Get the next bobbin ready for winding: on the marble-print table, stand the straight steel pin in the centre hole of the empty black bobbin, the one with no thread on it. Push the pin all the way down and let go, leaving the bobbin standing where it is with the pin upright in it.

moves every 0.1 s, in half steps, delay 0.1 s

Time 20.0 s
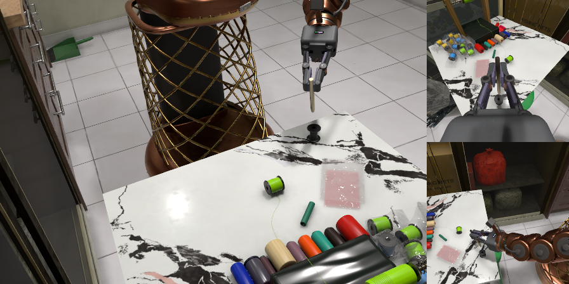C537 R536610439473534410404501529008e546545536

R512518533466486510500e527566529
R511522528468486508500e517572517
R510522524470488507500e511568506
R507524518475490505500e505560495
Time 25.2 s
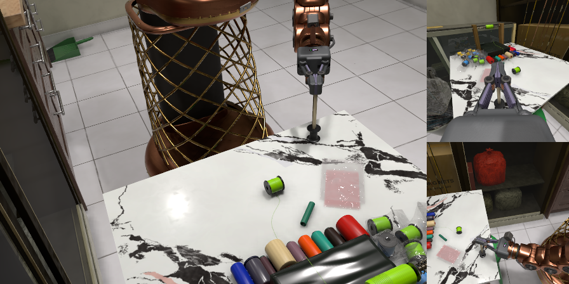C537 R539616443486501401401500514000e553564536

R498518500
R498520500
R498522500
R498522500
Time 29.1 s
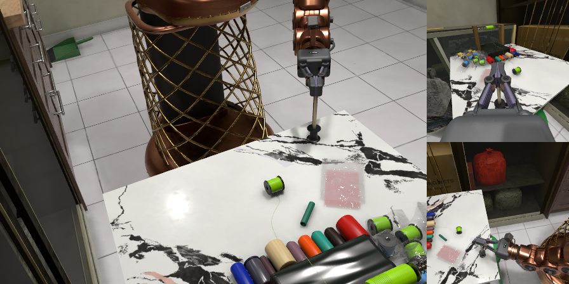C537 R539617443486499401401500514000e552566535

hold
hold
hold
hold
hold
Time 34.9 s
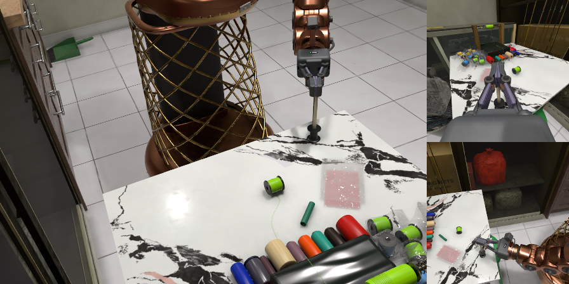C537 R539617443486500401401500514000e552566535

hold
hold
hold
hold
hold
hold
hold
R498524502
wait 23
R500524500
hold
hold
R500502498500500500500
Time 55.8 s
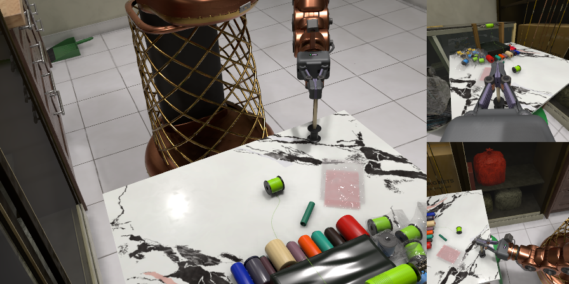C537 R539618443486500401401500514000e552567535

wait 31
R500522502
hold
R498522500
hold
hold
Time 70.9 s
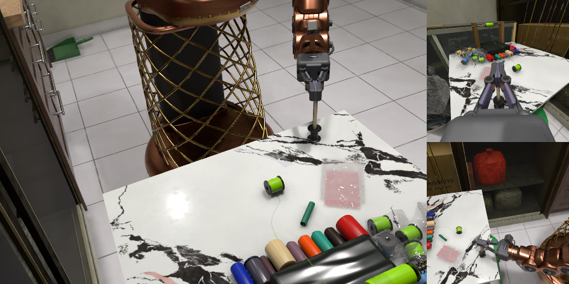C537 R539620443487500401401500513000e552568534

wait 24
R498522500
hold
hold
hold
hold
hold
hold
hold
hold
hold
hold
hold
hold
hold
hold
hold
hold
hold
hold
hold
hold
hold
hold
hold
R500522500
hold
hold
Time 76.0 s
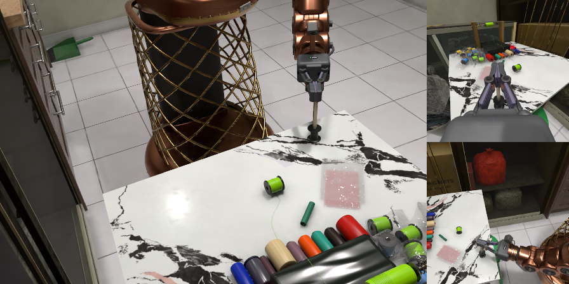C537 R539620443486500401401500514000e552568534

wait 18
R498522502
hold
hold
hold
hold
hold
hold
hold
hold
hold
hold
hold
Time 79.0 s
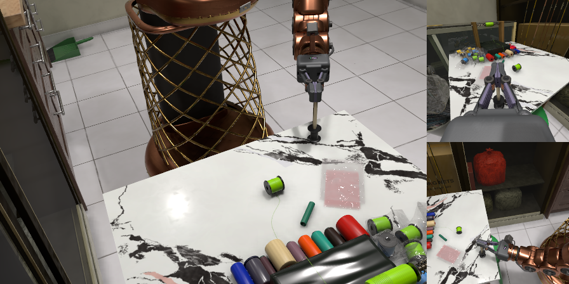C537 R539620443486500401401500514000e552569534

hold
hold
hold
hold
hold
hold
hold
hold
hold
R498522500
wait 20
R500522500
hold
hold
hold
hold
hold
hold
hold
hold
hold
hold
hold
hold
hold
R498516500
R498510500
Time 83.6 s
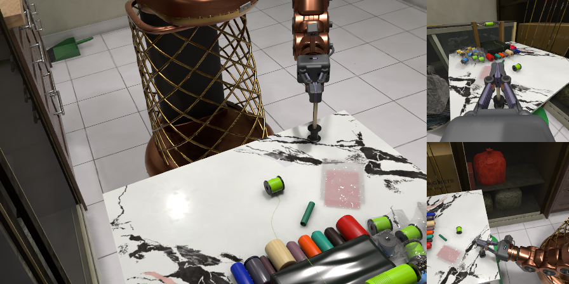C537 R539621443486500401401500514000e552569534

R498502500
R498494500
hold
R500496502
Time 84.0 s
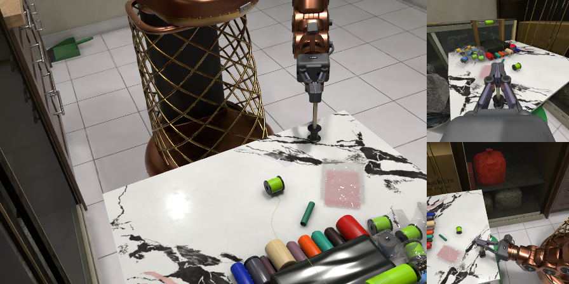C537 R539620443487502401401500513000e552567535

hold
R500500500
R500498500500500500540
R500484508500500500540
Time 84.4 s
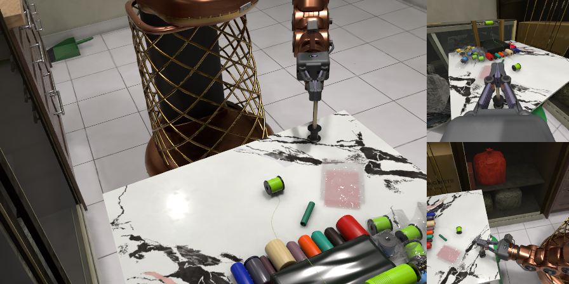C537 R539620443487502401401500513000e552567535

R502466521500500500540
R506452542498500500540
R511446561498500500540
R511450571500502500540
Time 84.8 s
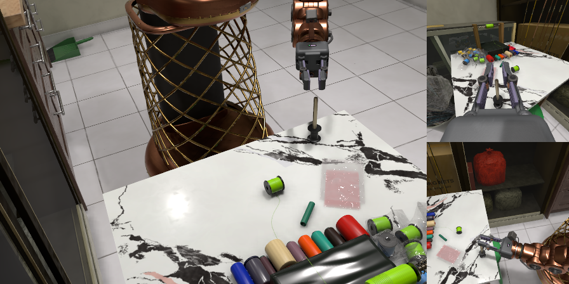C537 R539613448487502401401500513022e554563543

R510460569500502500536
R508472554e522478557
R508482536e516482532
R505494517e507492518
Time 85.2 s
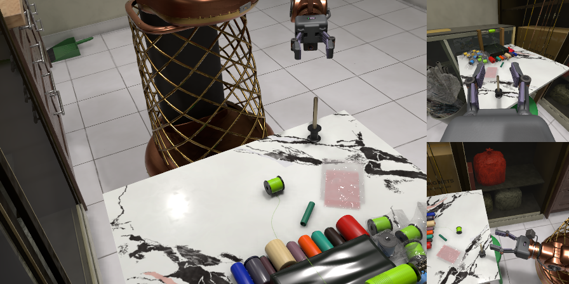C537 R541604462488502401401500512058e559557562

hold
hold
hold
hold
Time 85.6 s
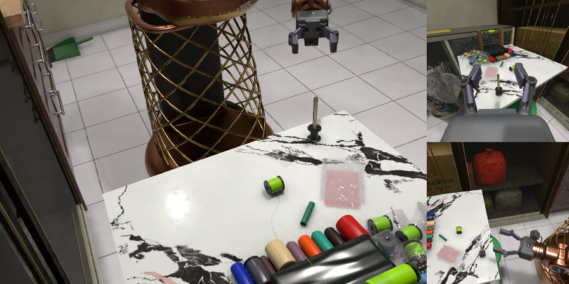C537 R541603464487502401401500513067e560557564

hold
hold
hold
hold
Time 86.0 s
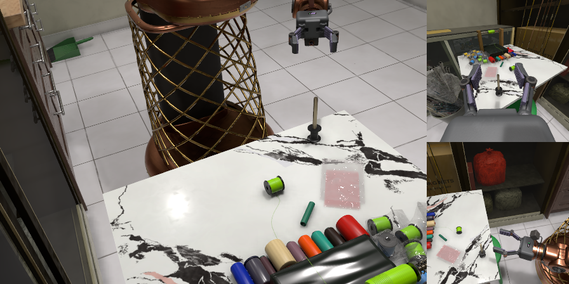C537 R542603464487502401401500513067e560557564

hold
hold
hold
hold
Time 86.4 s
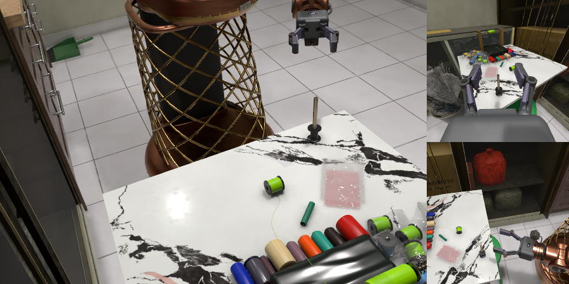C537 R542603464487502401401500513067e560557564

done
